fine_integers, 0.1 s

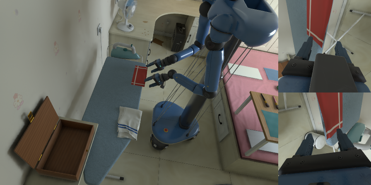R 394 -75 901, 74 1 -67, 67 1 74, 66. L 394 111 900, 75 0 -67, -67 0 -75, 66. Base. Camera 473 1233 2036, -1 -66 -75, -98 -14 14
39437,-7501,90091,17175,17333,7718,6566,39355,11106,90031,-17246,17196,-7702,6550,0,0,0

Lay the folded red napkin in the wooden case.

41143,-7215,89369,17177,17336,7712,5766,41158,11184,89409,-17308,17108,-7666,5750,-4,3,0
